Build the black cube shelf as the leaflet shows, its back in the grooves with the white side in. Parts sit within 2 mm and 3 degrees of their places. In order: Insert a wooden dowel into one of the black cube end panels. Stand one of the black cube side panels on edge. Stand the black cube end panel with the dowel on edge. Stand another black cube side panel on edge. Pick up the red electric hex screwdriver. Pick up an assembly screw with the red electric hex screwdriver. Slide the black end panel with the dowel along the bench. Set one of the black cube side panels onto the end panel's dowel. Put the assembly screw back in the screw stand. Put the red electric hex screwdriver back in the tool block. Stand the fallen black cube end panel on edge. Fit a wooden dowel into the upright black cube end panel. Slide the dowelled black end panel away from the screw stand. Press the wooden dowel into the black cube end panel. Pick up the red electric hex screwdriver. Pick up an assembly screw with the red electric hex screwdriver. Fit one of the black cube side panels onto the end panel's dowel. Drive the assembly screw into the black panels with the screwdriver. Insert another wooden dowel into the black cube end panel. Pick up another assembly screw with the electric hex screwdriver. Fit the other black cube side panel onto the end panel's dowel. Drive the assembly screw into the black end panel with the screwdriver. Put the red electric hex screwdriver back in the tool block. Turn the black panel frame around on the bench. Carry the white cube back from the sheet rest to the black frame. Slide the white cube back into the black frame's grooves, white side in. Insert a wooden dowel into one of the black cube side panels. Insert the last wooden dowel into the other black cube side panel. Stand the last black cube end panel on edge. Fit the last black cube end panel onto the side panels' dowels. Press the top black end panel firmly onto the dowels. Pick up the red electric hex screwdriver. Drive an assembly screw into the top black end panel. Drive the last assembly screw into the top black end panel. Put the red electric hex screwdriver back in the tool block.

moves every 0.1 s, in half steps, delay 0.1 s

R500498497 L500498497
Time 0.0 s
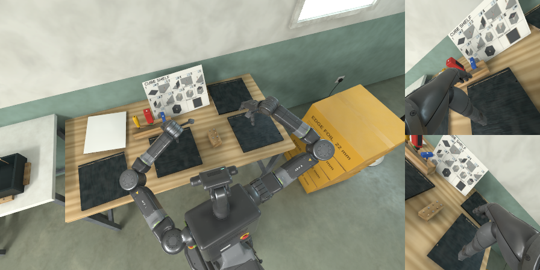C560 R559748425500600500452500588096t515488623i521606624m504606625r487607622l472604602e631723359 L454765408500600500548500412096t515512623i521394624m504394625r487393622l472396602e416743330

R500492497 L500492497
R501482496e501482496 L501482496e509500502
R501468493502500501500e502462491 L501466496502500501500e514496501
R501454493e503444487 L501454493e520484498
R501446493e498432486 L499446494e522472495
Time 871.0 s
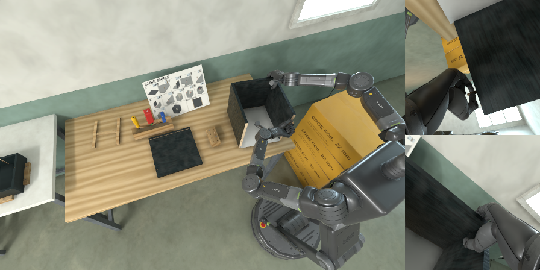C560 R605755495496598521475478594048t515516625i521579625m504578625r488579621l472580609e682691427 L629760424576455546449414501000t517464606i519446608m507455563r490457556l478458551e559754325

hold
Ri500493499m500497499
hold
hold
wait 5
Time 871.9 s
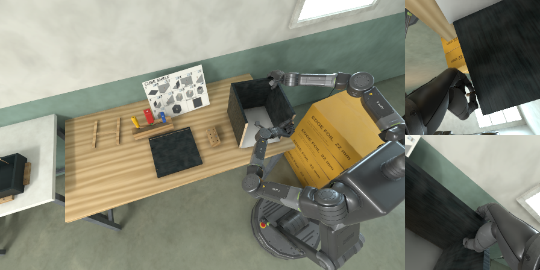C560 R605755494496598521475478594047t515516625i521578625m504577625r488578621l472580609e683691427 L629760425576455546449414501000t517464606i519446608m507455563r490457556l478458551e559754326

hold
R501498496i500494500m500498500 L498498499t502497499i501504498
R500498497 Lt500499500i500501500
L498498499t500501500i500499500
Rm500499500 Lt500502500i500498500
Lt500503500i500498500
Ri500497499m500501500 Lt500503501i499497500
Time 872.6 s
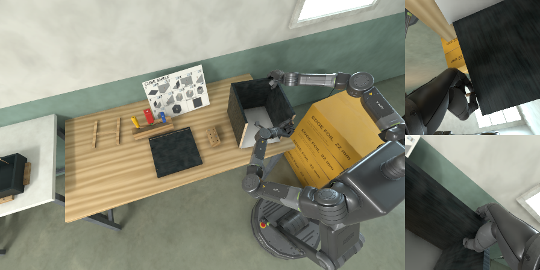C560 R605755495496598521475478594045t515516625i521576626m504576625r488578621l472580609e682691427 L628760425576455547449414500000t517465606i519445608m507455563r490457556l478458551e559754325

R501498496 Lt500508500i499491499m500501503r500501502l500501502
Lt501510501m500501507r500503504l500501503
Ri500498500m500501500 Lt501509501i499494500m500502507r500502506l501503504
Lt502506501m500500506r500501504l501501505
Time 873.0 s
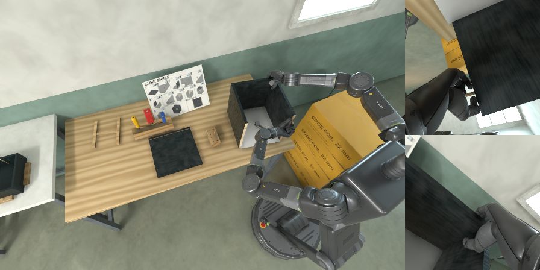C560 R605755495496598521475479594046t515516625i521576625m504577625r488578621l472580609e682691427 L628760425576455547449414500012t516473606i518436607m507457568r490460559l478459553e559754325

Lm500500504l500500503
Ri500498500 Lt502499500m499499504r500500504l500500504
Ri500498500 Lt501499499i500501499m499500502
Lt501494498i501506497m500500499r500500501l501500500
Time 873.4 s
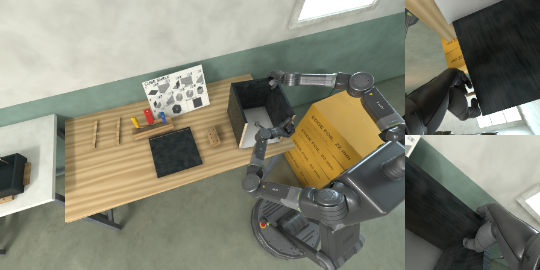C560 R605755495496598521475479594047t515516625i521577625m504578625r488578621l472580609e682691427 L628760424576455547449414500015t516476606i517435608m506457574r490460564l479461558e559754325

Ri500499500 Lt502490497i502510496m500500497r500500497l501500497
L501498498t502489497i502509496m500500497
Lt501501502i499494503m500500502r500500502l500500502
Lt500505503i498491504m500500502r500500502l500500502
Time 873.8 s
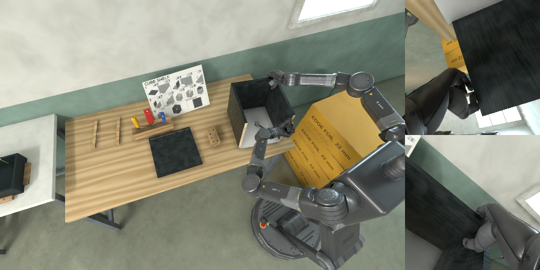C560 R605756495496598521475479594047t515516625i521577626m504578625r488578621l472580609e682691427 L628760425576455547449414500001t517466603i519444604m506457571r490460563l479461556e559754325

Lt500507504m500500502r500500502
Lt501505502m500499501r500500501l500500501
Lt501504502
hold
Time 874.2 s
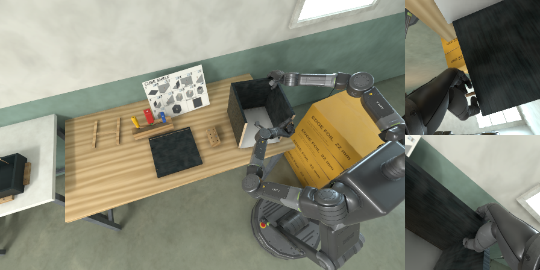C560 R605756494496598521475479594047t515516625i521577626m504578625r488578621l472580609e682691427 L628760425576455547449414500012t517472607i517435608m506457573r490460565l479461559e559754325

Ri500499499
hold
Lt502500500
hold
Ri500498500 L502498491t502499500
L506498477
L509498461497496497500
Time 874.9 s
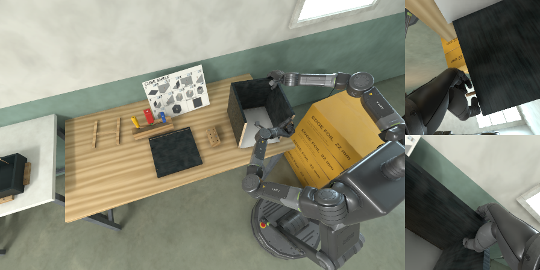C560 R605756495496598521475479594048t515516625i521578625m504578625r488578621l472580609e682691427 L628760424576455547449414500013t518473607i517434608m506456574r490460566l479461559e559754325

L510498452491488492500t499499499
L509498453483480486500t499499499e476502447
Ri500498501 L510498462480474484500e479498452
L509498473477470484500e480496461
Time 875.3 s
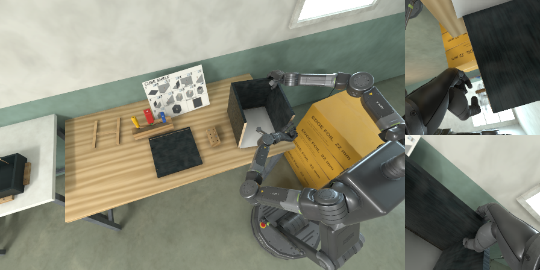C560 R605756495496598521475479594047t515516625i521578625m504578625r488578621l472580609e683691427 L630760417571455554445416501012t518472607i517434608m506456574r490460566l479461559e555755317

L509498479475470483500e483492471
Ri500499500 L507498482475470483500
L506496487478470482500
Ri500499499 L503496490477470484500
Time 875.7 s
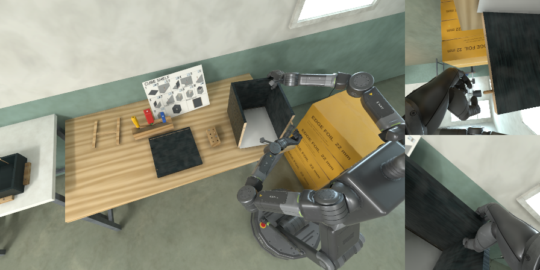C560 R605755494496598521475479594047t515516625i521577626m504578625r488578621l472580609e682691427 L631760414553458574436424502012t518472606i517434608m506456574r490460566l479461559e551753311

L503494493477470481500
L501492496477470481500
Ri501500500 L501496496477470481500
L501496496477468484500
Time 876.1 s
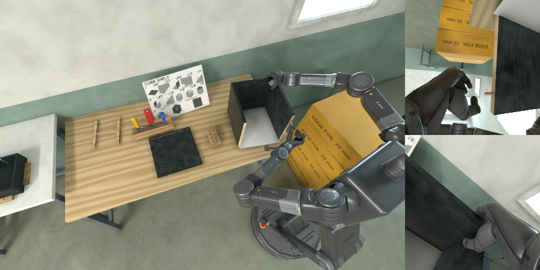C560 R605756494496598521475479594047t515516625i521576625m504578625r488578621l472580609e682691427 L630760413532465588427432500012t518472606i517434608m506456574r490460566l479461559e545742316

Ri500501500 L501496496476468486500
L501494496476470486500
L501494496477470484500
L501496496475470483500
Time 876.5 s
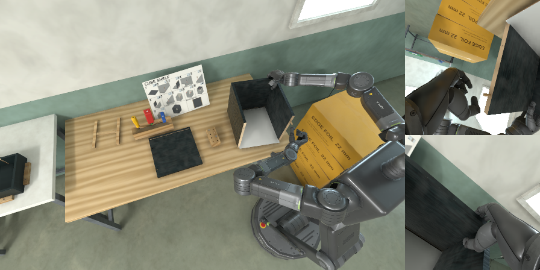C560 R605756494496598521475479594047t515516625i521577625m504578625r488578621l472580609e682691427 L629760413509478597420440494012t518472606i517434608m506456574r490460566l479461559e544731325

L504496495475470483500
L503494497479472485500
L503494497483476486500
L501496498488482490500
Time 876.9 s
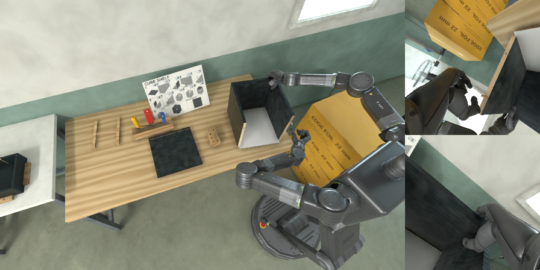C560 R605756494496598521475479594047t515516625i521577625m504578625r488578621l472580609e682691427 L628760412488494599416447487012t518472606i517434608m506456574r490460566l479461559e546730331

hold
hold
hold
hold
Lt510495502i499492505m500500502r500500501
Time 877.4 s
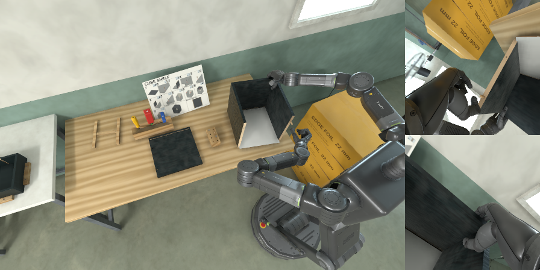C560 R605756494496598521475479594047t515516625i521577625m504578625r488578621l472580609e682691427 L628760412480500598415450483012t518472606i517434608m506456574r490460566l479461559e548730333

Lt533479500i499469510m499494527r500501513l500501504
Lt545461490i501442501m497454551r496478546l497495525
Lt536448476i505436484m499401530r493428549l487463544
Lt509446468i509457480m499400495r492398513l485425526
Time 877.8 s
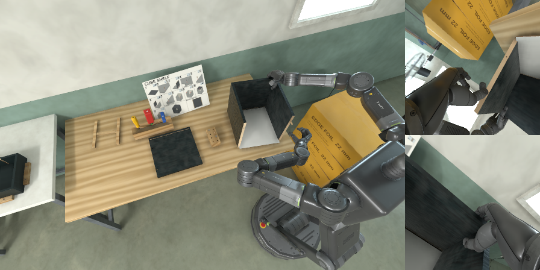C560 R605756494496598521475479594047t515516625i521577625m504578625r488578621l472580609e682691427 L628760412480500598415450483021t559444604i517387616m506430620r488452602l476461578e548730333

Lt491461475i509483486r496426489l483424497
Lt489482487i505496495m500482485r500470484l489456481
Lt494498500i499506506m500502502r501496497
Lt497513510i492531522m499537521r501518511l500503502
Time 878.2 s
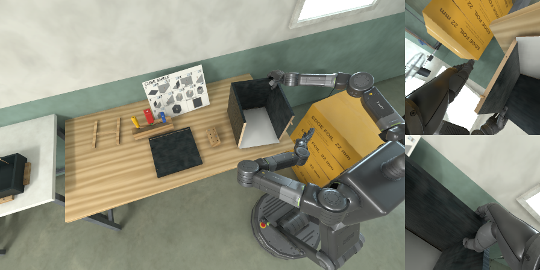C560 R605756494496598521475479594047t515516625i521577625m504578625r488578621l472580609e682691427 L628760412480500598415450483029t559398574i526360601m504348603r483362604l461379588e548730333

Lt491527514i491564526m500586512r503564513l504533517
Lt479539509i495578515m502594473r506591481l513571504
Lt468544496i499554503m502563454r506570449l515572471
Lt476530494i501525497r504530456l508543460
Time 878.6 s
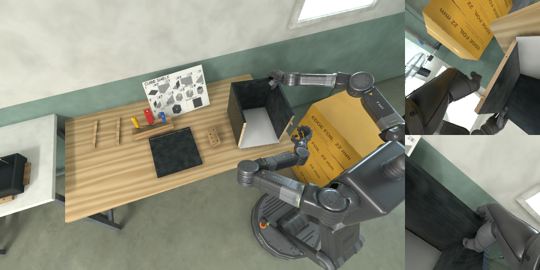C560 R605756495496598521475479594047t515516625i521577625m504578625r488578621l472580609e682691427 L628760412480500598415450483000t547424588i516422629m504435613r487430614l469418603e548730333

Li500506499m501504488r501505481l505511473
Lt495503497i500504499m500501493r500501494l503501490
Lt499502499i500504499r500500495l501500495
Lt498502498i501505499
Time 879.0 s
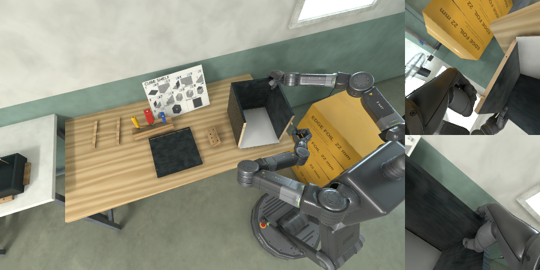C560 R605756494496598521475479594047t515516625i521577625m504578625r488578621l472580609e682691427 L628760412480500598415450483000t523453582i517448626m506456577r490461568l477462562e548730333

hold
hold
hold
R500496497497500500500 L497496503
R500496497496502499500 L494496508
